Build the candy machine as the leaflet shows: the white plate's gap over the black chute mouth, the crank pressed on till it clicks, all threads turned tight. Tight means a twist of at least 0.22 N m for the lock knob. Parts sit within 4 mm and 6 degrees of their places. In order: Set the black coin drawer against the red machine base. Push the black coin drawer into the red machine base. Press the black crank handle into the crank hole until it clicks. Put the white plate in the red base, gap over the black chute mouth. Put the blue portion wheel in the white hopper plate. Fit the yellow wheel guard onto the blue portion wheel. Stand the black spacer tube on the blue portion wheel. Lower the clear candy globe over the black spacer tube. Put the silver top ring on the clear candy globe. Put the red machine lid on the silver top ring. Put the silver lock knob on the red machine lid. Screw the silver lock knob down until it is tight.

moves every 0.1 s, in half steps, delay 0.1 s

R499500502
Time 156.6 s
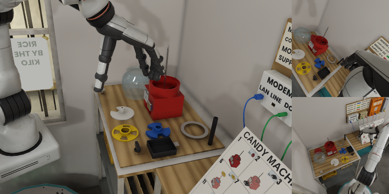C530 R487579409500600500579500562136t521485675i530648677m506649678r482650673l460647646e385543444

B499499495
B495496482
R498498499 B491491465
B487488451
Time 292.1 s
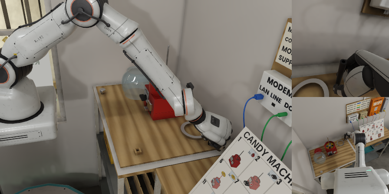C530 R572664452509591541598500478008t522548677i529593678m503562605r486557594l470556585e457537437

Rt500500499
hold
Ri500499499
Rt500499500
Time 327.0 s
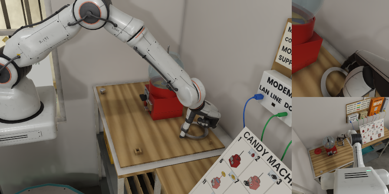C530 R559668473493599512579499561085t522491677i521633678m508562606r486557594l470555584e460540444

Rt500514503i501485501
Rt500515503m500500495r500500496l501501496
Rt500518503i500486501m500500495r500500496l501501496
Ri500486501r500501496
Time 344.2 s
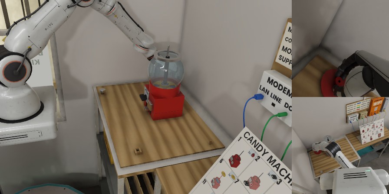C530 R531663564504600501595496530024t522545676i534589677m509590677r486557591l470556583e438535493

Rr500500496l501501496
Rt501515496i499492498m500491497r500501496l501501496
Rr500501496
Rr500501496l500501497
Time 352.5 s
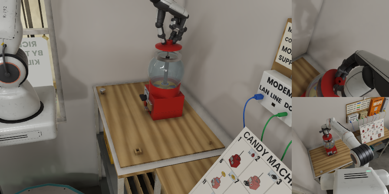C530 R525583514501600503588498547022t521545676i533587677m509589677r486561579l469559572e402503453

hold
R502496496
R504496498
R502498502t501516495m500493498
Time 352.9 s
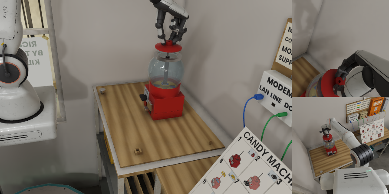C530 R525583513501600503589498546022t521545676i533587677m509589677r486561579l469559572e403503453

hold
R496496502
R496496502
R494498500
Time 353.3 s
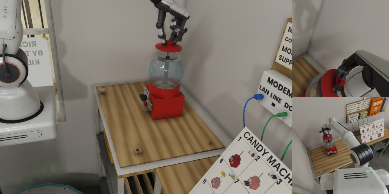C530 R525583514501600503589498546022t521545676i533587677m509589677r485561579l469559572e403503453

R496500498
R498502496
R500502496
hold
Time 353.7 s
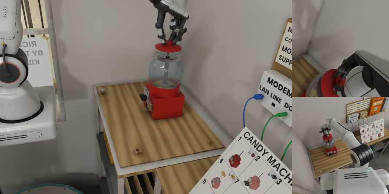C530 R525584514501600503588498547022t521545676i533587677m509589677r486561579l469559572e403503453

R498498498
R498498498
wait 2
R498514498
R498528498
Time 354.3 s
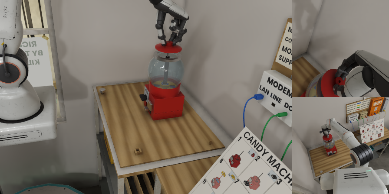C530 R525584514501600503588498547022t521545676i533587677m509589677r485561579l469559572e403503453

R498532498
R498524498
R498514498
hold
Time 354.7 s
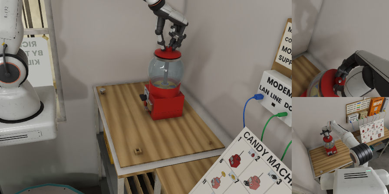C530 R525591514501600503588498547022t521545676i533587677m509589677r485561579l469559572e404503453

hold
Rt501512497i499494498m500495499
Rt500504499i500498499m500498499
Rt500499500i500501500m500501500
Rt500499500i500501500m500501500
Rt500498500i499502500m500502500
Rt500498500i500502500m500502500
Rt500494500i500506500m500506500r500499502l500499502
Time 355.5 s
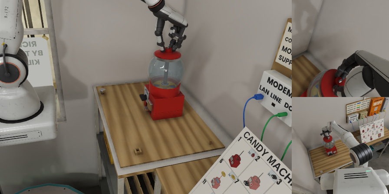C530 R525591514501600503589498546027t521542676i533589677m509592677r485561579l469559572e404503453

Rt500491500i500510501m500509500r501496504
Rm500506500r500498508l501497507
Rr500499506l501499505
Rr500500504l502497505
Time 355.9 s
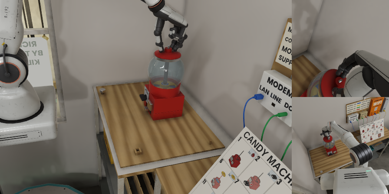C530 R525591514501600503589498546044t521534676i533599678m509600677r486558586l469557577e404503453

Rr500500503l501498504
Rr500500503l501498504
Rr500500503
Rr500500503l500501502
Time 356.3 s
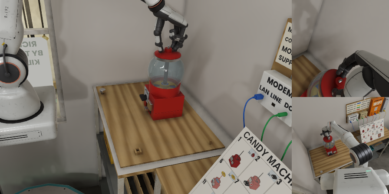C530 R525591514501600503589498546045t521533676i533599678m509600677r486558591l470554583e404503453

Rr500500503
Rl500501502
R498496498t501499500i501501500m500501500
R498480498
R496464502t500499500
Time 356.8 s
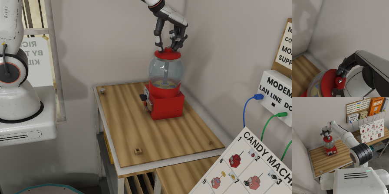C530 R525590514501600503589498546046t521533676i534600678m509600677r486558594l470555585e404503453

R487464517502494498500
R476474533506484498500
R465492552508476498500
R457506564510472495500
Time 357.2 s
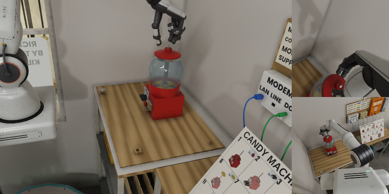C530 R521584521502600507583495555047t521532676i534600678m509601677r486558594l470555585e401503453

R452516573510468495500
R448518573510466495500
R446526567510466497500
R445532559510466497500
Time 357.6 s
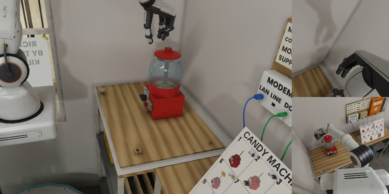C530 R510589537503599513567488573047t521532676i534600678m509601677r486558594l470555585e401503454

R445540549508464498500
R442548539504464498500
R441556527502464500500
R441562517500464500500
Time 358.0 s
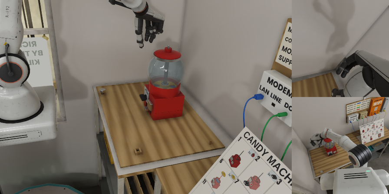C530 R498599546501599516544485588047t521532676i534600678m509601677r486558594l470555585e403503456

R442568509500464500500
R440572505498464498500
R440572503496464498500
R440572503496464500500
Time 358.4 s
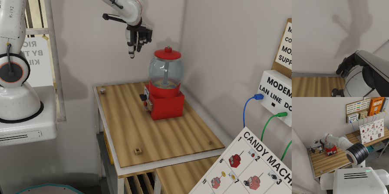C530 R485614548500599513519487597047t521532676i534600678m509601677r486558594l470555585e407505459

R440572505496464500500
R440572505496466498500
R440572503496464498500
R440570503496464500500
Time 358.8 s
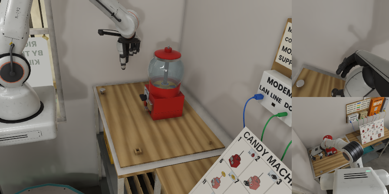C530 R472630550498600509491491599047t521532676i534600678m509601677r486558594l470555585e413507464

R440570503496466500500
R440572505496466498500
R444566503496468498500
R448560503496470498500
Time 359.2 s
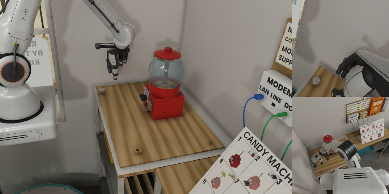C530 R459646551498600505466495594047t521532676i534600678m509601677r486558594l470555585e419511472

R460546502498476500500
R474528501498484500500
R488512499
hold
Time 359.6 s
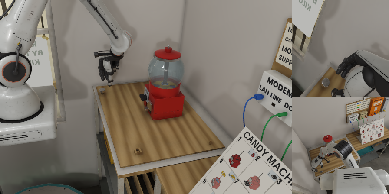C530 R453654552498600503454497589047t521532676i534600678m509601677r486558594l470555585e421514476

hold
hold
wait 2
R489506491
R479516483
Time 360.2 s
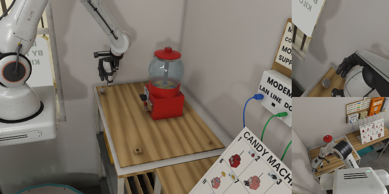C530 R453654551498600503454497589047t521532676i534600678m509601677r486558594l470555585e421514476

R473524481
R475526481
R481526485
R489526491
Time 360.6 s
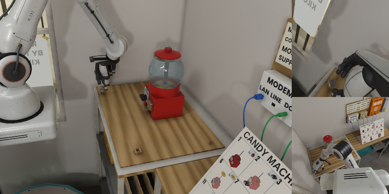C530 R448659548498600503454497589047t521532676i534600678m509601677r486558594l470555585e422515477

R496524494
R498522496
R498512498
hold
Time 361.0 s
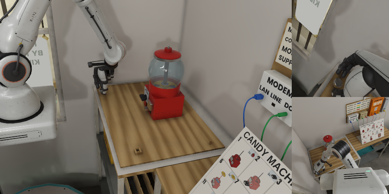C530 R447665547498600503454497589047t521532676i534600678m509601677r486558594l470555585e424517479

R500498496
hold
hold
hold
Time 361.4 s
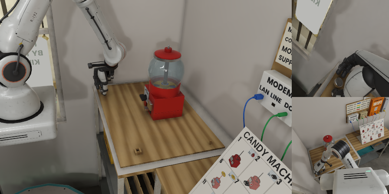C530 R447665547498600503454497589047t521532676i534600678m509601677r486558594l470555585e424517479

Rt500505500i500494500m500495500
R500498496t500511500i500489500m500490500
Rt500511500i500488500m500489500
R500498498t500510500i500494500m500489500
Rt500503500i500494500m500496500
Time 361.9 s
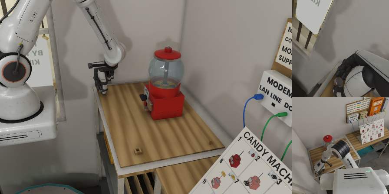C530 R447665547498600503454497589025t521543677i534588678m509590678r486558594l470555585e424517479

Rt500502499i499498499m500499499l501500499
Rt501514496i498493498m499495497r500500497l501501497
Rt502525492i498490496m499489495r500500496l501501496
R500494498t502519494i499492497m499492496r500500496
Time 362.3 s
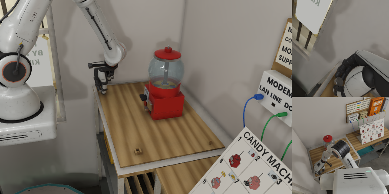C530 R447665547498600503454497589022t522545676i533587678m509589677r486558591l470556582e424517479

R500476496i499490497m500490496r500500496l501501496
R504456496502498500500t501518495m500490497r500500496
R512438493r500500496l500501497
R524428491t501520494i498490497r500501496l500500497
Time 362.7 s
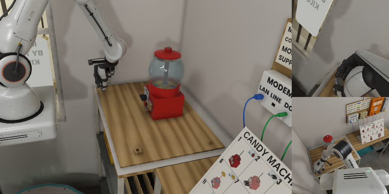C530 R448657547498600504453496588021t522545676i534586678m509589678r486558586l470557578e420513475

R539424488498498500500t502523493i498489497m499489496r500501496l500501497
R553426483498496500500t502525492i498488496m499487495r499501496l500501497
R565420480i498487496r499501496l500501497
R569416476498496502500
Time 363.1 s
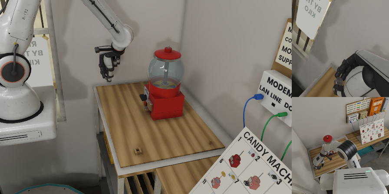C530 R459640544499600504452496588021t522545676i534586678m508588678r486559581l469558574e417510468

R571416476498494502500t501524492i498488496m500488495r500502498l500501498
R573414478t501523492i498489496
R571414478498496500500m500489495r500502499
R571414478498496500500t502522493
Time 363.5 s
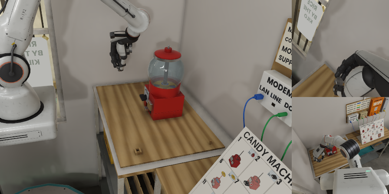C530 R474622539498600504449496586021t521545676i534585677m509588678r486560580l469559572e419510465

R571416478498496500500i498490497
R571414478498496500500t502523493
R569416478500496500500
R571416478500496500500
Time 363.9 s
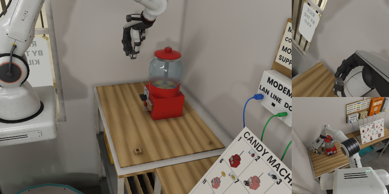C530 R490603535498600504446495584021t521545676i534586678m509588677r486561579l469559572e424512464

R569418476498496500500
R571420476498496500500
R572428468498494500500
R572438460500494500500
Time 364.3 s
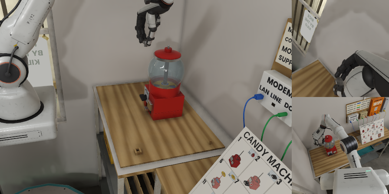C530 R505586529497600503443496582021t521545676i534586678m509588677r486561579l469559572e434518465

R573452448500496500500
R573464440498494500500
R567478442
R555486453500496500500
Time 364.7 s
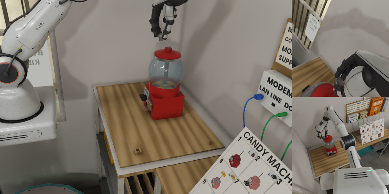C530 R521578518497600503440496580021t521545676i534586678m509588677r486561579l469559572e448529464

R532502468
R515516483498498500500
R504514492
hold
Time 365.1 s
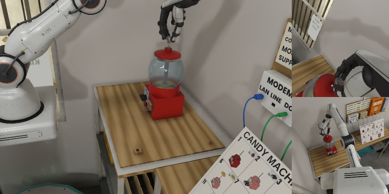C530 R526580514496600503439495579021t521545676i534586678m509588677r486561579l469559572e454535463

R498498498
hold
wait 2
R496498496
R496500492
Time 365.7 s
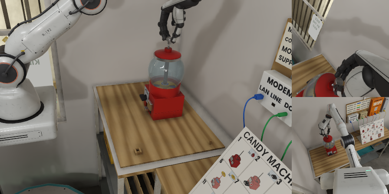C530 R526580513497600503439496579021t521545676i534586678m509588677r486561579l469559572e453534463

R496502492
R496504496
R496506498
R498506498
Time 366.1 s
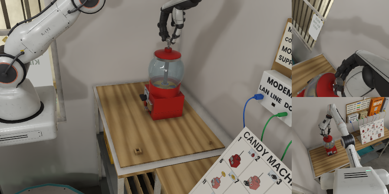C530 R526581513497600503439496579021t521545676i534586678m509588677r486561579l469559572e453533463

R498506498
R498506498
Rt500515496i498493498m500492497
R498498498500500498500
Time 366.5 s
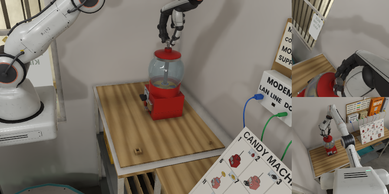C530 R526583513497600503439496579021t521545676i534586678m509588677r486561579l469559572e452533463

hold
hold
R498502498
R496504498500502500500
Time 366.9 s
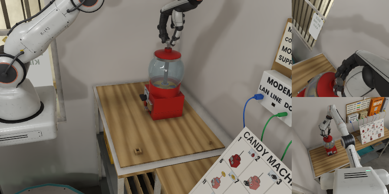C530 R526583513497600503439496579022t521544676i534586678m509588678r486561579l469559572e452532462

R496502498502518500500
R496500498502536500500
R496500498500554498500
R496500500500566498500t503519495i498492498m499490496
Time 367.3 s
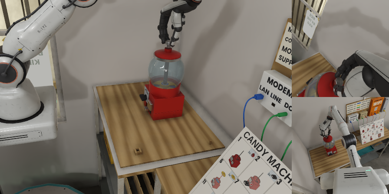C530 R525584513497600503454496589022t520544676i534585678m509589678r486561579l469559572e444524459

R496500500502572498500t503521493i498491497m499489495
R496500500502578498500t503522493
R496500500500582496500
R496500500500580496500t503522493
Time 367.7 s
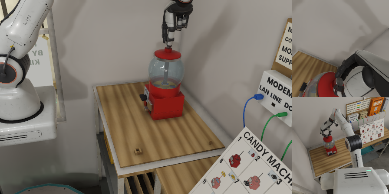C530 R525584513498600503508497600021t520544676i533585678m508588677r486561579l469559572e425511455

R498500500502574496500t503523493i498490497m500489496
R498500500502568496500
R498500500500562496500
R498502500498556498500
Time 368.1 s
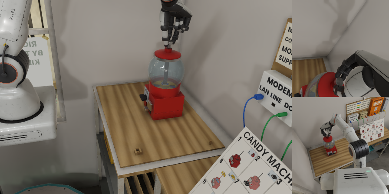C530 R525584513501600503559497581021t520544676i533585678m509588677r486561579l469559572e409505453

R498500500498552498500
R498500500500550496500
R498500500500548498500
R498502500498546500500
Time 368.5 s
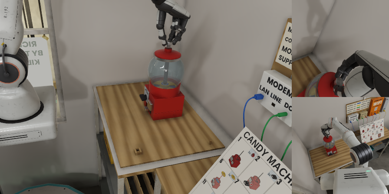C530 R525584514502600503585496552021t520544676i533585678m509589677r486561579l469559572e402503453

R500502500498546498500
R498502500498548498500
R498502500498550500500t504522493
R500502500498554500500
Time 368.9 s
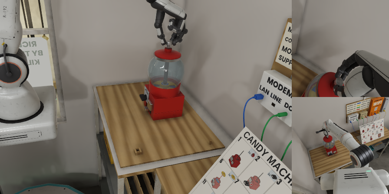C530 R525584514503600502598496519021t520545676i533585678m509589677r486561579l469559572e401503454

R500502500496562500500
R502500500496574500500
R502500500498578500500
R502500498498582500500
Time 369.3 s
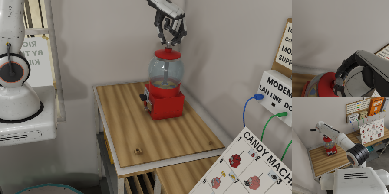C530 R526584514503600500595497469021t521544676i533585678m509588677r486561579l469559572e407505461

R502500498498586502500
R502500498498584502500
R502500498498576502500
R502500498496572504500
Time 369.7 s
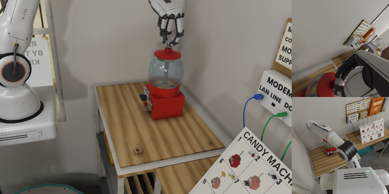C530 R526584514503600498560497420021t521544676i533585678m509588677r486561579l469559572e421514474

R502500496498568504500
R502500496498560502500
R500498496498552502500t503521494i499491497
R500500496500546502500
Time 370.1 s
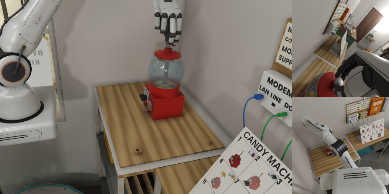C530 R526584514501600496516496401021t521544676i533585678m509588677r486561579l469559572e435527484

R500500496500538502500
R500500496500522502500
hold
R500500496500502500500
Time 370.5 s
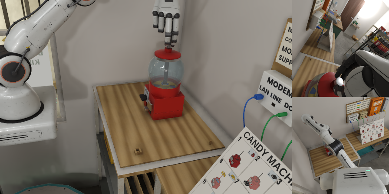C530 R526584513500600496493496400021t520544676i534585678m509589678r486561579l469559572e441534487

hold
Rt504519494i498493497m500490495
Rt502509498i499496499m500495498
R498498498502500502500t500499500i501500500m500500501
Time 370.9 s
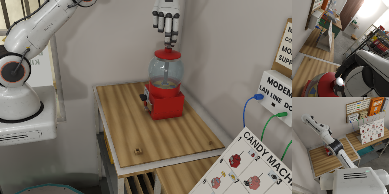C530 R526584513500600496493496400022t520544676i533585678m509589677r486561579l469559572e442534488

R498498496502494502500i500501500m500501500
R498498496502482500500t500498500i500501500m500501500
R496498498502468500500t500499500i500502500m500502500
R496498498504458500500t500498500i500504500m500504500
